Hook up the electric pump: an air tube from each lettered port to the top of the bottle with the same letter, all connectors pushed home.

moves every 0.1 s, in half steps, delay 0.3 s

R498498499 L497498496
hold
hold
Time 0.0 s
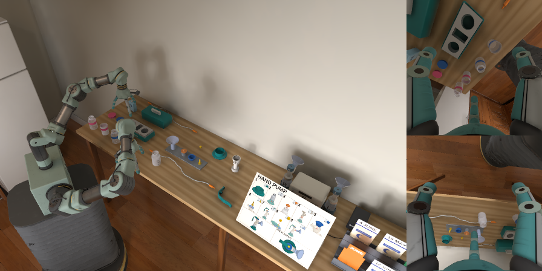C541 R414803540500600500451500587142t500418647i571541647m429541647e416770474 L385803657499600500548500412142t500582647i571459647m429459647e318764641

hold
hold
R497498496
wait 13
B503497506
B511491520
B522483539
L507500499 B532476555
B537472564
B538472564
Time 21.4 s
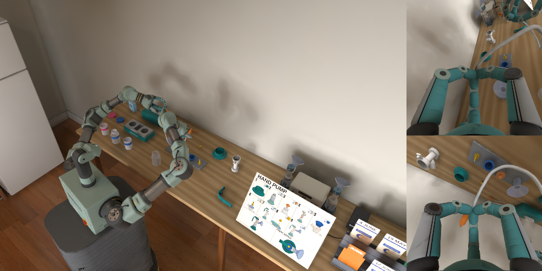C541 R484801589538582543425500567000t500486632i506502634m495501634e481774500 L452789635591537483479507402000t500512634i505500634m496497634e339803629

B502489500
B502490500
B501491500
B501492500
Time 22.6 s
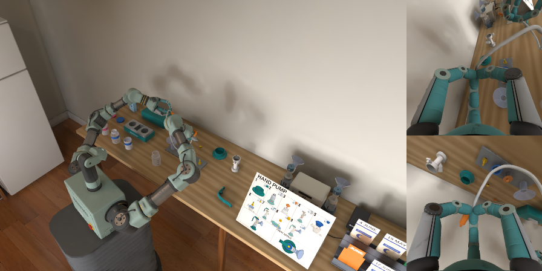C541 R492801584538582543425500567000t500486632i506502634m495501634e489774495 L459789629591537483480507402000t500512634i505500634m496497634e346803624

B501494500
B502492500
B502491500
B502490501
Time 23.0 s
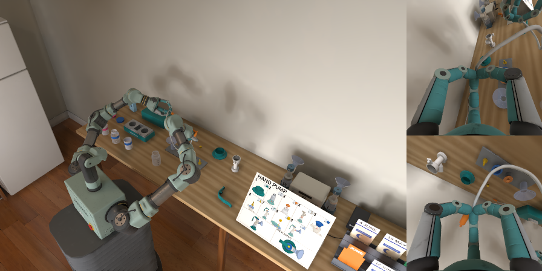C541 R492801583538582543425500566000t500486632i506502634m495501634e490774494 L460789628591537484480507402000t500512634i505500634m496497634e347803623

B501490501
B501489500
B502489500
B502489500
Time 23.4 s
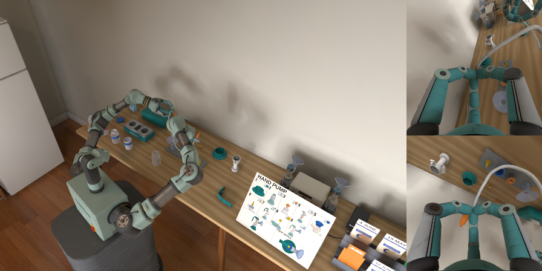C541 R496801581538582543425500566000t500486632i506502634m495501634e493774492 L463789626591537484480507402000t500512634i505500634m496497634e350803621

B502490500
B502490500
B502491500
B501492501
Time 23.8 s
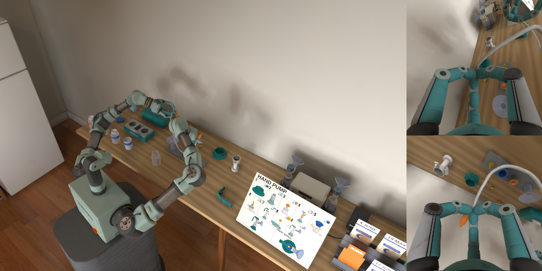C541 R499801579538582543425500566000t500487632i506502634m495501634e496774490 L466789624591537484480507402000t500512634i505500634m496497634e353803618

B501494501
B501496500
hold
B500499500
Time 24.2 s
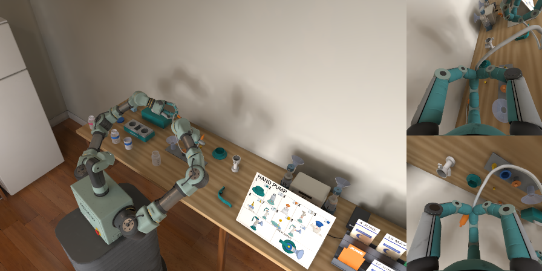C541 R502801577538582543425500566000t500487632i506502635m495501634e499774487 L469789622591537484480507402000t500512634i505500634m496497634e356803616

B500499500
B500497500
B501496500
B501494501
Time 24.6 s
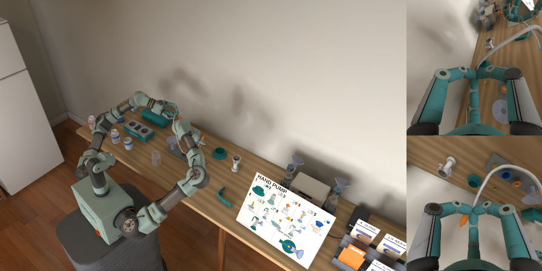C541 R502801577538582543425500566000t500487632i506502635m495501634e500774487 L470789622591537484480507402000t500512634i505500634m496497634e357803615

B501493500
B501491500
B502490500
B502490501
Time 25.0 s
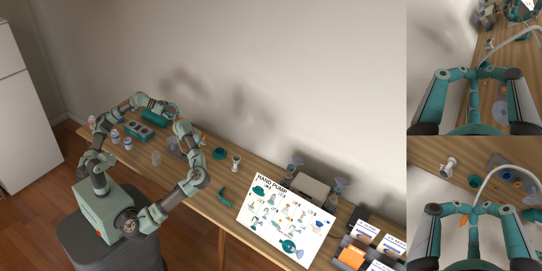C541 R504801575538582543425500566000t500487632i506502635m495501634e502774486 L471789620592537484480507402000t500512634i505500634m496497634e358803615

B502489500
B502489500
B502489500
B502490501
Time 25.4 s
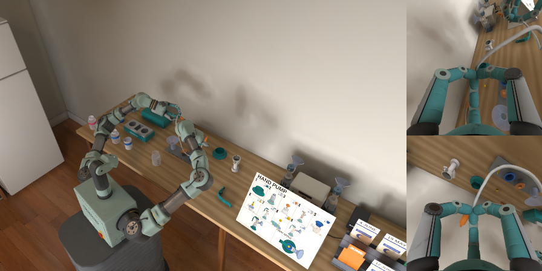C541 R507801573538582543425500566000t500487632i506502635m495501634e505774484 L474789618591537484480507402000t500512634i505500634m496497634e361803612

B501490501
B501491500
B501492500
B502493500
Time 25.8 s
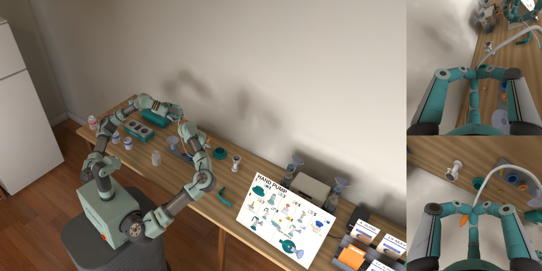C541 R510801571538582543425500566000t500487632i506502635m495501634e508774481 L478789616592537484480507402000t500512634i505500634m496497634e364803610

B501494500
B501496500
hold
B500499500
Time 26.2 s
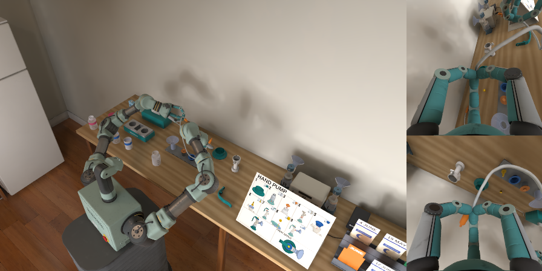C541 R513801569538582543425500566000t500487632i506502635m495501634e511774480 L480789614592537484480507402000t500512634i505500634m496497634e367803608

B500497500
B501494500
B502492501
B502491500
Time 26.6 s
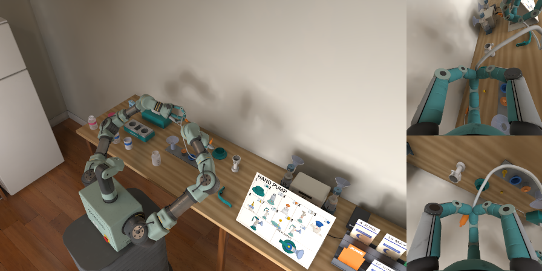C541 R514801568538582543425500566000t500487632i506502635m495501634e512774479 L481789613592537484480507402000t500512634i505499634m496497634e368803607

B501492500
B501494500
hold
hold
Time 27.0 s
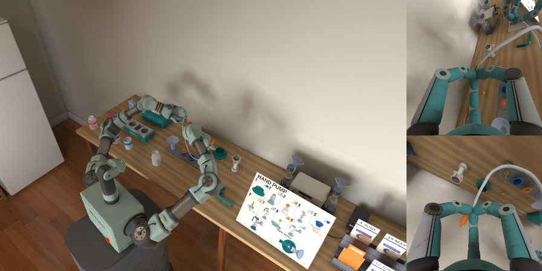C541 R516801567538582543425500566000t500487632i506502635m495501634e514774477 L484789612591537484480507402000t500512634i505499634m496497634e370803605

hold
hold
hold
hold
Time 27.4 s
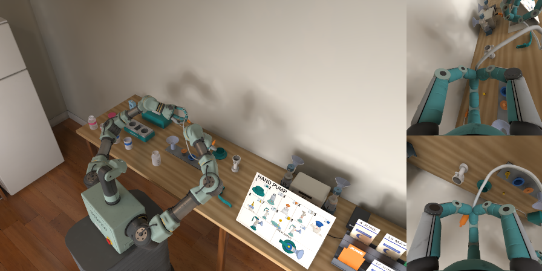C541 R517801566538582543425500566000t500487632i506502635m495501634e515774476 L484789611592537484480507402000t500512634i505499634m496497634e371803605

hold
hold
hold
R501504494 L495516488503500508500
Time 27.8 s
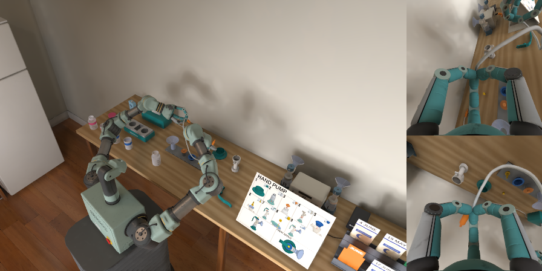C541 R517801566538582543425500566000t500487632i506502635m495501634e515774477 L484789611592537484480507402000t500512634i505499634m496497634e371803605

R504512491 L489538477506502519500
R510522489 L483564461510502534500
R513528486 L481582453513504542500
R513532486 L478592449515504547500
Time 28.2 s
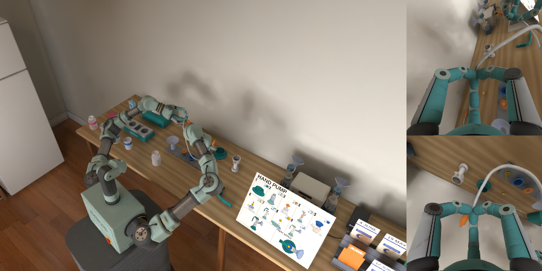C541 R517802566538582543425500566000t500487632i506502635m495501634e515774477 L484790611591539484480507402000t500512634i505499634m496497634e371803605

R511534486 L478596449516506550500t500484487i477511478m521513478
R511532486 L478596449516506550500t500485488i479510480m520512480
R511532486 L479596447514506549500t500482486i476511476m522513476
R513532486 L479596447514506549500t500480483i473513472m525515472
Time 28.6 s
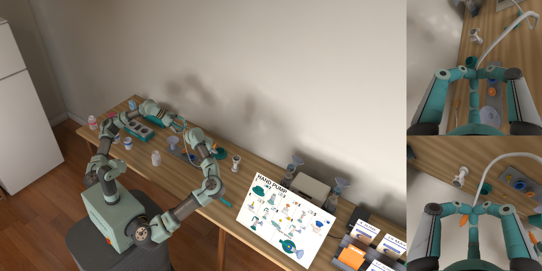C541 R519807564538582543425500566000t500487632i506502635m495501634e518777475 L480805604579560486476509403000t500512634i505499634m496497634e370800604

R513532486 L480596446513508551500
R513532486 L479596447513508551500t500484487i477511479m521513479
R511532486 L479598447511508550500t500485488i478510480m520512480
R511530486 L479598447511508550500t500486489i480509482m518511482
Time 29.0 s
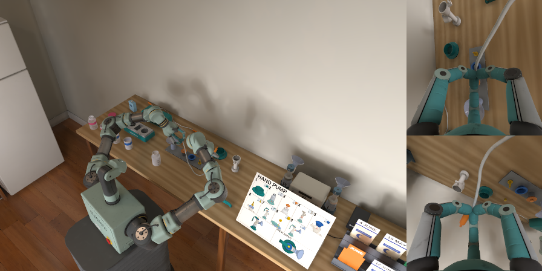C541 R521812563538582543425500566000t500487632i506502635m495501634e521781473 L476822596558581490470510405000t500512634i505499634m496497634e373797603

R511530486 L478598449511508550500
R511530487 L480600450512508548500
R510528489 L481602453511508546500
R509522491 L483596458508506539500
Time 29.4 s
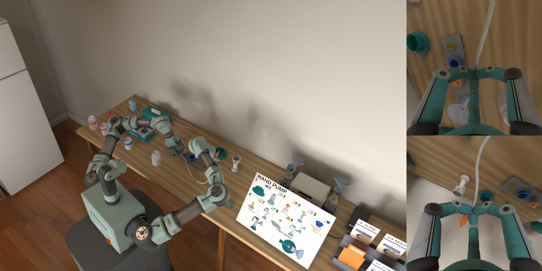C541 R523818561538582543425500566000t500487632i506502635m495501634e523784471 L471840587532594494463507407000t500512634i505499634m496497634e382794602

R506516492 L485584466505504531500
R503510495 L491566478504502520500
R500504496 L494550486501502512500
L496528494
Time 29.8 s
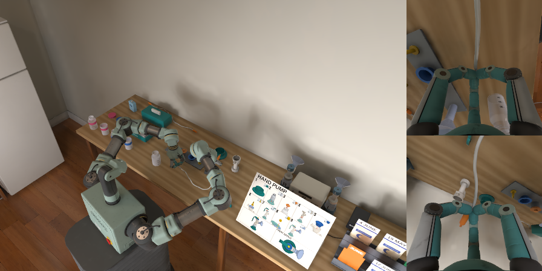C541 R525823559538582543425500566000t500487632i506502635m495501634e525788469 L468857580507600499458502409000t500512634i505499634m496497634e394794599

L497514496
Lt500485488i478510480m520512480
Lt500482485i475512476m522513476
Lt500480483i473513472m525515472
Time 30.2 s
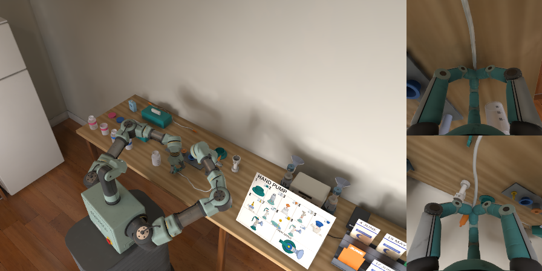C541 R526824559538582543425500566000t500487632i506502635m495501634e526789468 L467865578500600500457500410000t500512634i505499634m496497634e399797598

Lt500478480i471514467m527516467
Lt500476477i469515462m529517462
R497498501 Lt500474475i468516458m530518458
hold
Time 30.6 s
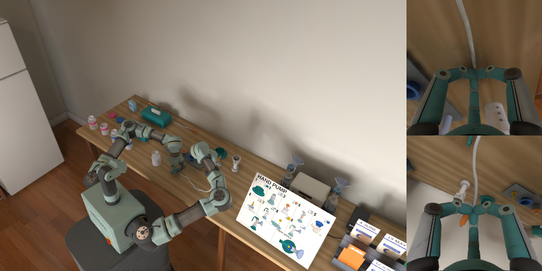C541 R526824559538582543425500566000t500487632i506502635m495501634e526789468 L467865578500600500457500410000t500512634i505499634m496498634e400798598

R497498501
Li467517458m530517458
hold
hold
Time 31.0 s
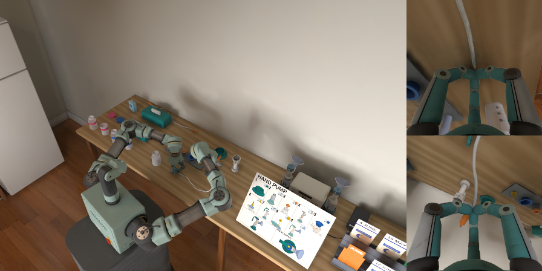C541 R525824559538582543425500566000t500487632i506502635m495501634e526789468 L467865578500600500457500410000t500511634i505499634m496498634e400798598

R496496498 Lt500477478i470515464m528516464
Lt500491490i486505483m513505483
Lt500509498i508492497m491493497
Lt500516501i517487500m483488500
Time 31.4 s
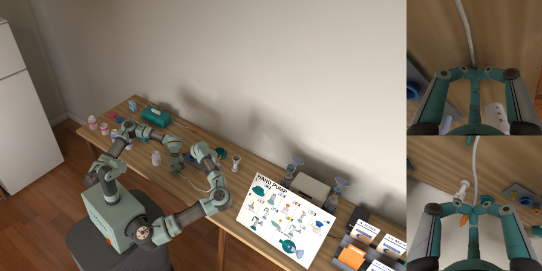C541 R525825559538582543425500566000t500487632i506502635m495501634e526789468 L467866578500600500457500410000t500509633i505501633m496500633e400798598

Lt500515503
Lt500509501
Lm495497501
hold
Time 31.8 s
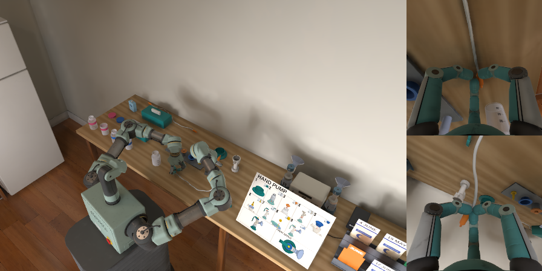C541 R525824559538582543425500566000t500487632i506502635m495501634e526789468 L467866578500600500457500410019t500520632i514493631m486492631e399798598

hold
hold
hold
hold
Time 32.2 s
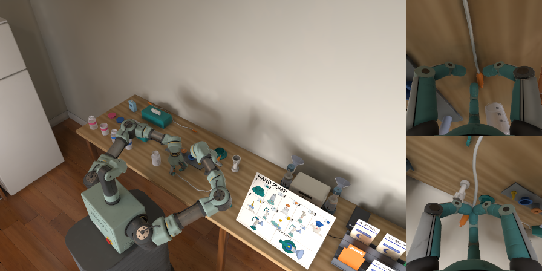C541 R525824559538582543425500566000t500487632i506502635m495501634e526789468 L467866578500600500457500410034t500525632i522488633m479488633e399798598

hold
hold
L497498501
hold
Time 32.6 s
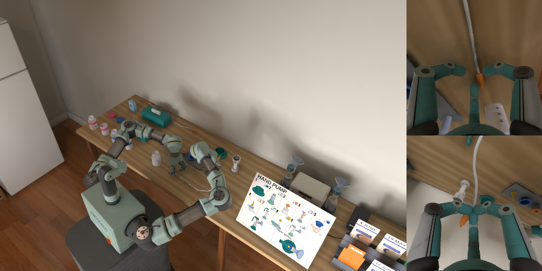C541 R525824559538582543425500566000t500487632i506502635m495501634e526789468 L467866578500600500457500410034t500525632i522488633m478487633e399798598

hold
hold
hold
hold
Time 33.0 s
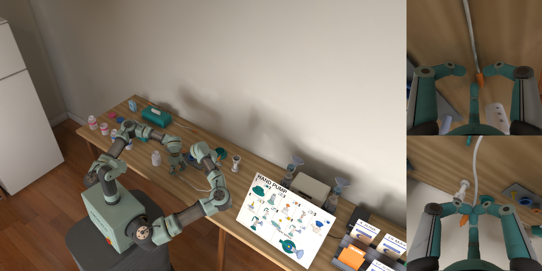C541 R525824559538582543425500566000t500487632i506502635m495501634e526789468 L467866578500600500457500410034t500525632i522488633m478487633e399798598

hold
hold
hold
hold
